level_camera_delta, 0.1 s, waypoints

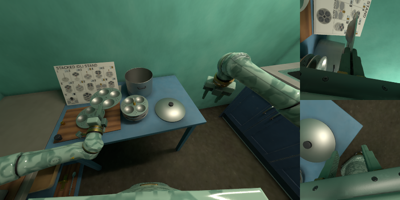R 318 381 368, 10 98 14, 88 -2 -48, 50. L -278 447 349, -15 0 99, 0 -100 0, 3. Base. Head -2 47. Camera 624, 0 73 68, 100 0 0

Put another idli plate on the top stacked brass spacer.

R500500500500499499500 L570490510500529500497 B499501500 E498499
